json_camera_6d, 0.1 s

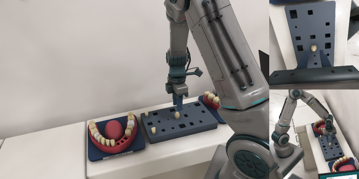R 184 68 855, 12 84 52, 19 50 -85, 33. Base. Camera 627, -11 -85 -52
{"arm": {"position": [0.184, 0.068, 0.855], "rotation": [0.974, -0.202, 0.106, 0.195, 0.497, -0.846], "gripper": 0.033}, "base": [0.000, 0.000, 0.000]}

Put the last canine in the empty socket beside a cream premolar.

{"arm": {"position": [0.184, 0.078, 0.863], "rotation": [0.975, -0.195, 0.110, 0.195, 0.497, -0.846], "gripper": 0.033}, "base": [0.000, 0.000, 0.000]}
